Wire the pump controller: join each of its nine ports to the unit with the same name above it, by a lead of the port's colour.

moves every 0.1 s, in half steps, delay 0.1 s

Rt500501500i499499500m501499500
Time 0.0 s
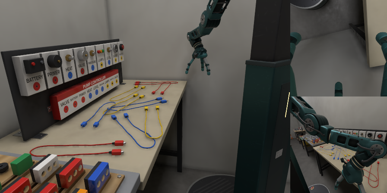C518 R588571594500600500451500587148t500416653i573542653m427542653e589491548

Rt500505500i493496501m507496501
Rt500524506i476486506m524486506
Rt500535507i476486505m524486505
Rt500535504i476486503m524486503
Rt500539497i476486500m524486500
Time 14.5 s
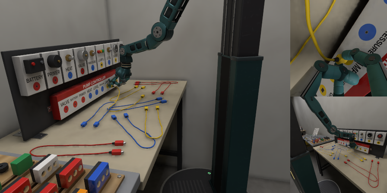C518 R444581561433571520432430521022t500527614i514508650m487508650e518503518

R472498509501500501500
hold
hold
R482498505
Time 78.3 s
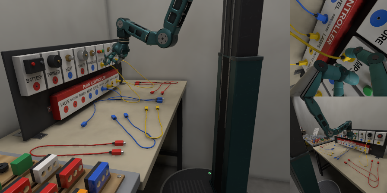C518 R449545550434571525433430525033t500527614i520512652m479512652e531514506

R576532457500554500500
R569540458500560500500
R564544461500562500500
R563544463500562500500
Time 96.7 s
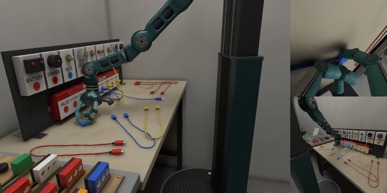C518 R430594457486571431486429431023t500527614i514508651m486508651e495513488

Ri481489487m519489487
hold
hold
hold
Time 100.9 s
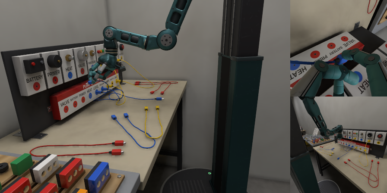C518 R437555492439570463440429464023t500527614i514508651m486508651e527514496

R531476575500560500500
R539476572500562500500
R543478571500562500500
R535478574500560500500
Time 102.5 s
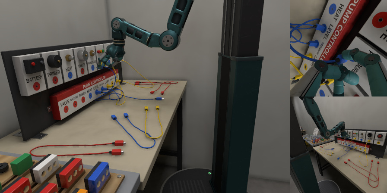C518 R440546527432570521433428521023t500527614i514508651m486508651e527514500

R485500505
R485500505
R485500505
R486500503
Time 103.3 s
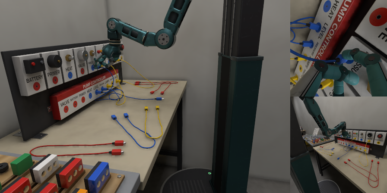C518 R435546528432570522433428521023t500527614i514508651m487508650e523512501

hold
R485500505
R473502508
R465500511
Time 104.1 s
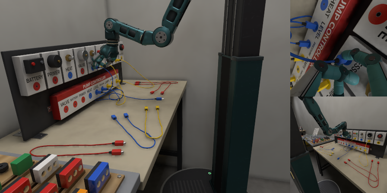C518 R432546530432571521433429521022t500527614i514508650m487508649e519510502

hold
hold
R483498503
R492498500
R499498499
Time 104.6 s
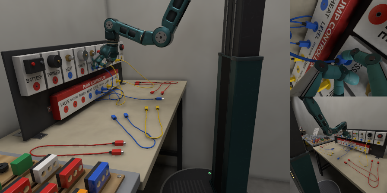C518 R432546529432570521433429521023t500527614i514508650m487508649e520511502

R506498497
R506498497
hold
hold
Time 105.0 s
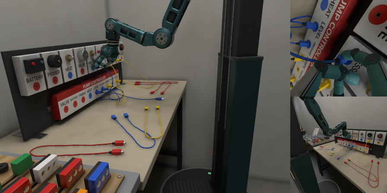C518 R432546529432570522433428521023t500527614i514508650m486508650e521511502

Ri499499498m501499497
Ri510506499m491505498
Ri509505498m491505498
Ri510506498m491505497
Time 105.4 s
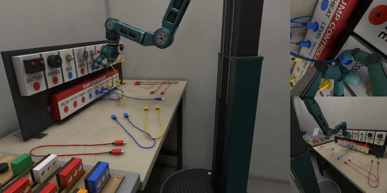C518 R433546529432570521433428521030t500527614i518511649m482510648e521511502

Ri503502501m495503502
Ri499499503m500500504
R500502500i496498504m504498504
Rm504498503
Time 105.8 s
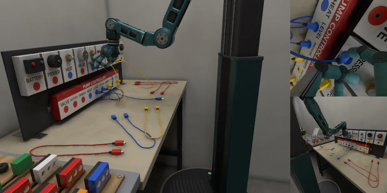C518 R433546529432570521433428521038t500527614i523513651m476514650e521511501

hold
hold
hold
R514496497500500503500
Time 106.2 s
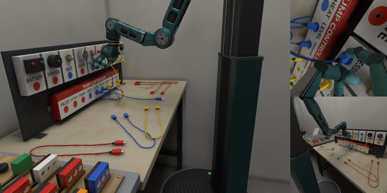C518 R433546529432570521433428521033t500527614i521512653m479512652e521511501

R532492492502502507500
R557488483505506513500
R577486476508514515500
R583494476506532514500
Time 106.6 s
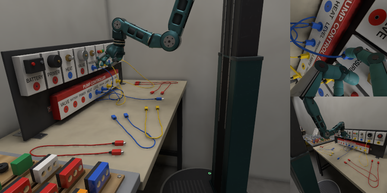C518 R444544526428564527440423522033t500527614i521512653m479512652e535516497

R577506479503550508500
R562516487500558503500
R546522492499560499500
R539526496497562497500
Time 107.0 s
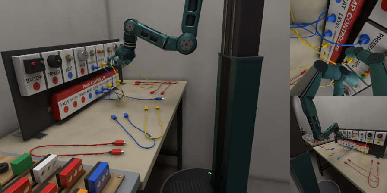C518 R458546523442561554456421542033t500527614i520512653m479512652e546518492

R539526496497564497500
R539524496497562497500
R539522496497562497500
R540522499496562499500
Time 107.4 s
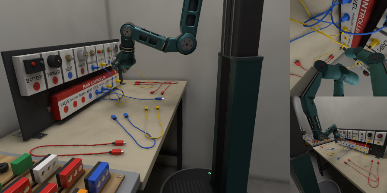C518 R467552523473563573478422559033t500527614i520512653m479512652e543518491

R538524500497562500500
R537524502497562500500
R538524503497564500500
R538522503496564502500
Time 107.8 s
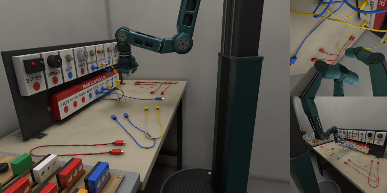C518 R477557524508564576507423564033t500527614i520512653m479512652e538517491

R540522504496562502500
R538522506496562502500
R538524506496562502500
R540524507496562502500
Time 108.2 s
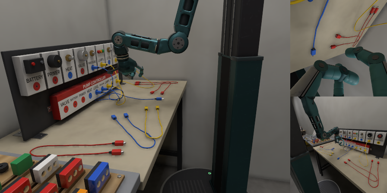C518 R486562524540566563536425556033t500527614i520512653m479512652e535516493

R541522509497562503500
R543522510497562503500
R544524511499562501500
R543524510500560503500
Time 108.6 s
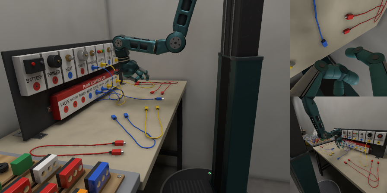C518 R496567526563568537558427535033t500527614i520512653m479512652e534516496

R546522510500560503500
R547524511499562504500
R544528511499560504500
R541534509500552503500
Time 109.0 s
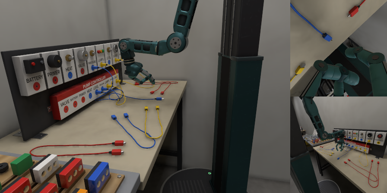C518 R505572527571570506570429506033t500527614i520512653m479512652e537517499

R534538507501542501500
R520536505501524501500
R507528501500508500500
R501516499500502500500
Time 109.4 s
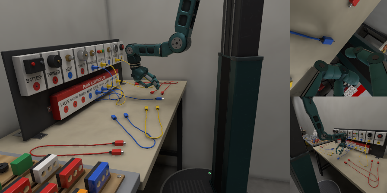C518 R510580527570570491570429492033t500527614i520512653m479512652e539517500

hold
hold
hold
R500508503
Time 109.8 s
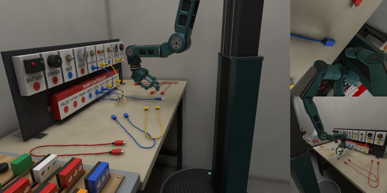C518 R510580527570571491570429491033t500527614i520512653m479512652e539517500

R500520503
R499534501
R499544501
R501546501
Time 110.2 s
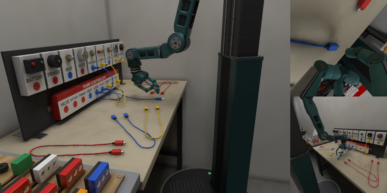C518 R510587528571570491570429491033t500527614i520512653m479512652e538517501

R501542501
R500530500500500503500
R500518500
R501510501
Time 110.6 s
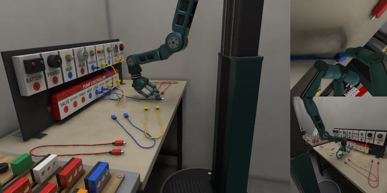C518 R510594528570571491570429491033t500527614i520512653m479512652e536516502

hold
hold
hold
Ri492495500m508495500
Ri482490492m518490492
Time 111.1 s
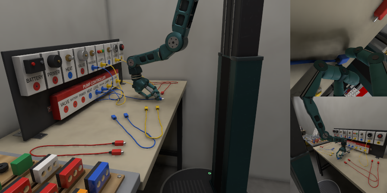C518 R511594528570571491571430491031t500527614i519511653m481511653e536516502

Ri481489491m518489491
Ri481489488m519489488
Ri481489487m519489487
hold
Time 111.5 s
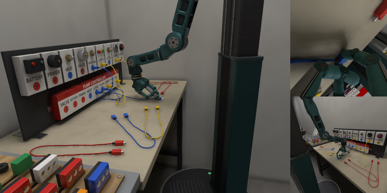C518 R511594528570571491571430491023t500527614i514508651m486508651e536516502

Ri481489488
Rm519489488
hold
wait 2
R499484499
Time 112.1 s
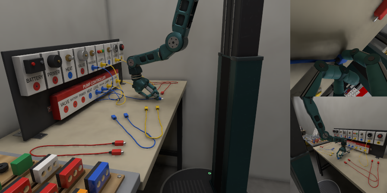C518 R511594528570571491571430491023t500527614i514508651m486508651e536516502

R497466500500498500500
R490446505500484500500
R482434510500468500500
R474440516501452499500
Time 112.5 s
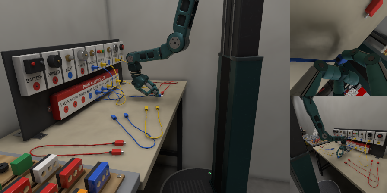C518 R509586529570571497571430497023t500527614i514508651m486508651e538517500

R470456521501442499500
R468468522500438497500
R468472522499438499500
R470474521500438500500
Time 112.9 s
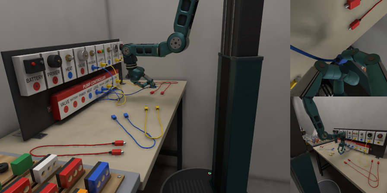C518 R503576534566571526566429526023t500527614i514508651m486508651e537517498

R471474522500438500500
R472474523500438500500
R473472526500438500500
R475474526501438499500
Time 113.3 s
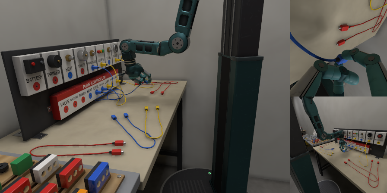C518 R496571540547571552548430553023t500527614i514508651m486508651e540517496

R475474526501438499500
R474474528500438500500
R475474529500438500500
R475472529500438500500
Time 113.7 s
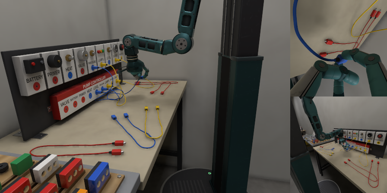C518 R489565546518571568519430568023t500527614i514508651m486508651e544518495

R474472531500438500500
R474474533501438499500
R474474533501438499500
R474472533500436500500
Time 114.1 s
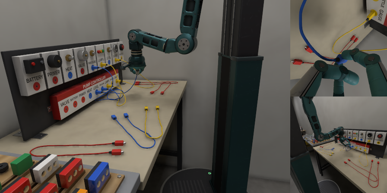C518 R483559553487571569487429570023t500527614i514508651m486508651e546518496

R474472536500436500500
R473474538503438500500
R473474538503438500500
R471474539500438500500
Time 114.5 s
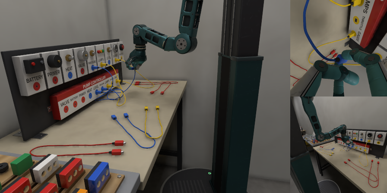C518 R477554560457571556457429556023t500527614i514508651m486508651e544518500

R467472541500438500500
R455474542500438500500
R443476546501442499500
R435482540501458499500
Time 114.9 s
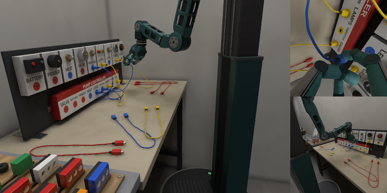C518 R468548568436570532437429532023t500527614i514508651m486508651e535514512

R436488530500476500500
R450494519500490500500
R466498510
R483498503
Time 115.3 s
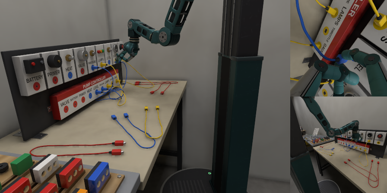C518 R456546574432571521432429521023t500527614i514508651m486508651e527509520

R494498500500500500500
R500500500
hold
hold
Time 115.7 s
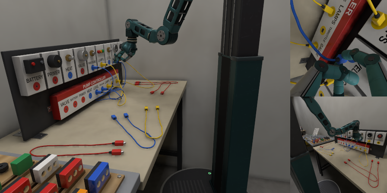C518 R454546574432571521432429521023t500527614i514508651m486508651e526509520

R497500503
R493502504
R487500505
R485500505500498500500
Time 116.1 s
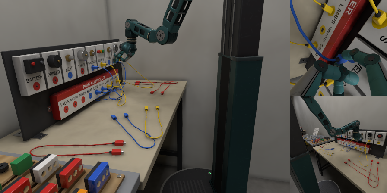C518 R453546575432571521432429521023t500527614i514508651m486508651e525508521

R485500505
R485500505
R487500505
R492500503
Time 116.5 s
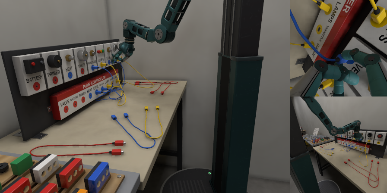C518 R450546576432571520432429521023t500527614i513508651m486508651e523506523

hold
hold
hold
R497500500
R494500500
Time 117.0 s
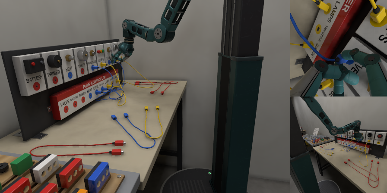C518 R450546576432571520432429521023t500527614i513508651m486508651e523506523

R485498505
R472498509
R466498510
R465498511
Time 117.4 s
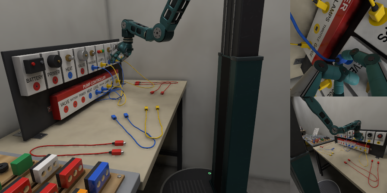C518 R448546577433571520432430521023t500527614i513508650m486508651e520504524

R469500509
R472498507
hold
hold
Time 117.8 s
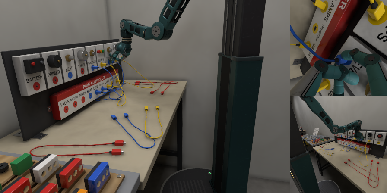C518 R447546577433572520432430521022t500527614i513507650m486508650e519503525

R482498505
R492498500
R499500499
R506500497
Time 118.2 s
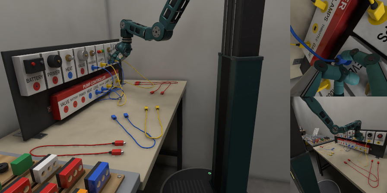C518 R447546577433571520432430521023t500527614i513507650m486508650e521505524

R506498497
R506500497
hold
hold
Ri499499497m502499497
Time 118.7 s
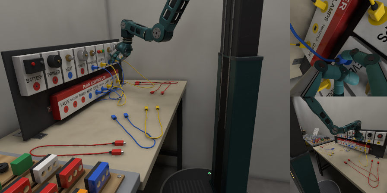C518 R447546577432571520432429520023t500527614i513508651m486508651e521505524

Ri509505498m490506499
Ri509505498m491505498
Ri509505498m490506498
Ri505503502m497502501
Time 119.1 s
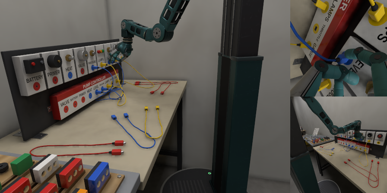C518 R448546577432571520432429520036t500527614i522512648m477513649e522505523

R500500500i500500503m501499503
Ri498499503m504498503
Ri497498502m504498502
hold
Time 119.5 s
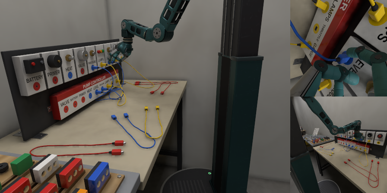C518 R448546577432571520432429521035t500527614i522513652m478513652e522505523

hold
hold
hold
R497500500 B499500500
R492500500 B496500500
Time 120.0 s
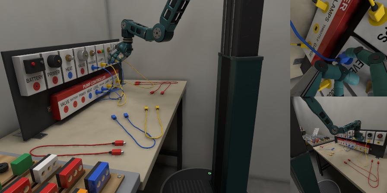C518 R448546577432571520432429521034t500527614i521512652m479512652e522505523

R483500501 B493500500
R482498499 B490500500
R483498501 B490500500
R487498502 B491500500
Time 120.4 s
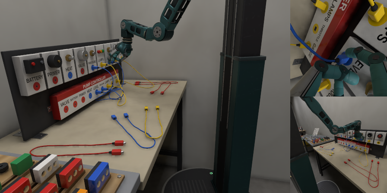C518 R448546577432571520432429521033t500527614i521512652m479512652e523503524

R492500500
hold
hold
hold
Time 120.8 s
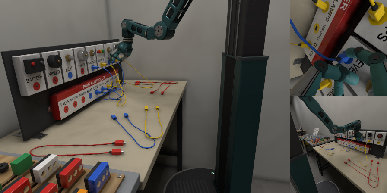C518 R448546577432571520432429521034t500527614i521512652m479512652e523503525

hold
hold
hold
hold
